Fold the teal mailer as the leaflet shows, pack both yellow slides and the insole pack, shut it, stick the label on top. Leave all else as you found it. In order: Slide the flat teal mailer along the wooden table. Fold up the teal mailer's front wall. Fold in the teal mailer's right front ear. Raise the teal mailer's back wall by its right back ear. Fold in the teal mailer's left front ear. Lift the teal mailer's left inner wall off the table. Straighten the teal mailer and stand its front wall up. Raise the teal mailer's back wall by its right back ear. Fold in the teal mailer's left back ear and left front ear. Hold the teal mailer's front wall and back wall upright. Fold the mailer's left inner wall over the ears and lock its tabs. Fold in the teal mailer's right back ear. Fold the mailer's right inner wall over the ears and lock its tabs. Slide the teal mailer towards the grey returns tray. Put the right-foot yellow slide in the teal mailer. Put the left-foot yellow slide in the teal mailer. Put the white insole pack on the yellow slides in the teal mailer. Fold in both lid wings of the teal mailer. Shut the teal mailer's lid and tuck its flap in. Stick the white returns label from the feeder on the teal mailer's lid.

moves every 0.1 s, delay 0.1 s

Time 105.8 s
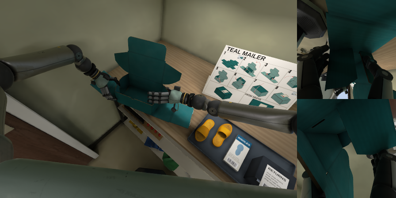C555 R510638367411518543454463420126t500425644i523577645m500576646r477575646e618582289 L448652376554583491527493596090t500555645i523448647m500447647r477443646e389560315 E506554

Rt500502502 L505499500500509500500
Rt500503502 L504499500500509500500
L502498501500508501500
Rt500505503 L500498502500508501500
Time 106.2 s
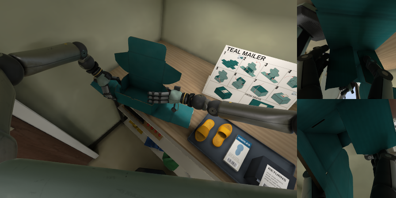C555 R510638367411518543454463420126t500424644i523578645m500576646r477575646e618582289 L450652377553583485539492592090t500555645i523448647m500447647r477443646e395559319 E506554

Ri500490504 L499499502500509500500
L498500502500509500500
Rt500505502 L498499502500508500500
L499499503500507500500t500511500i500488500m500488500r500491501
